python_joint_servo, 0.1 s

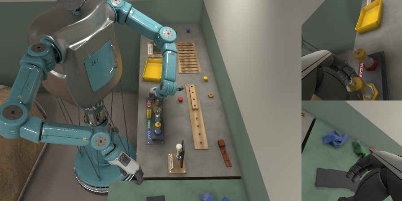R joints 87 67 -106 103 51 -43 55, 509 -360 202, 0 0 -100, 100 0 0, 42, tips 15 18 124, 24 75 126, 7 76 125. L joints 68 17 -99 76 93 -98 -141, 352 132 91, 0 -1 -100, 92 -40 1, 19, tips 14 -30 124, 24 -66 125, 6 -62 124. Torso joints 420. Base. Camera 843 -773 1139, -36 61 -71, 87 50 -1
right.servo_j([1.523, 1.174, -1.851, 1.790, 0.891, -0.757, 0.968])
right.gripper.move(0.042)
right.move_thumb(0.015, 0.018, 0.124)
right.move_index(0.024, 0.075, 0.126)
right.move_middle(0.007, 0.076, 0.125)
left.servo_j([1.194, 0.293, -1.720, 1.329, 1.629, -1.714, -2.463])
left.gripper.move(0.019)
left.move_thumb(0.014, -0.030, 0.124)
left.move_index(0.024, -0.066, 0.125)
left.move_middle(0.006, -0.062, 0.124)
torso.move(0.420)
base.move(0.000, 0.000, 0.000)

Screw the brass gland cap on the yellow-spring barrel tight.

left.servo_j([1.192, 0.293, -1.717, 1.327, 1.630, -1.715, -2.460])
left.gripper.move(0.004)
left.move_thumb(0.016, -0.059, 0.111)
left.move_index(0.021, -0.047, 0.118)
left.move_middle(0.006, -0.051, 0.120)
